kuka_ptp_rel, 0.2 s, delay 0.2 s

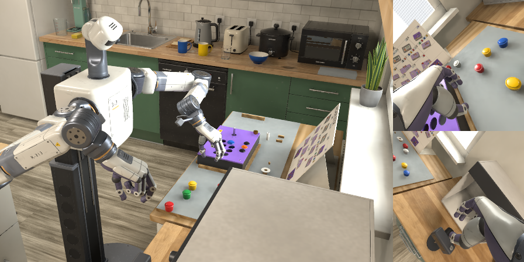R joints 96 95 -65 105 103 -84 -8, 421 -479 318, 0 -1 -100, 94 35 0, 35, tips 15 22 124, 23 72 126, 6 72 125, -10 41 66, -21 39 60. L joints 76 49 -84 135 41 -81 75, 460 117 109, 6 -1 -100, -98 20 -6, 44, tips 15 -17 124, 24 -77 125, 6 -76 126, -10 -40 66, -22 -39 59. Torso joints 702. Camera 795 -1181 897, -26 85 -45, 95 30 2

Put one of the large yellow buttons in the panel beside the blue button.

R: PTP_REL {A1 0.08, A2 0.02, A3 0.12, A4 0.07, A5 0.03, A6 -0.15, A7 0.08}
R: GRIP(35.2)
L: PTP_REL {A1 0.68, A2 -9.89, A3 -2.25, A4 -3.70, A5 1.46, A6 -7.24, A7 10.75}
L: GRIP(44.6)
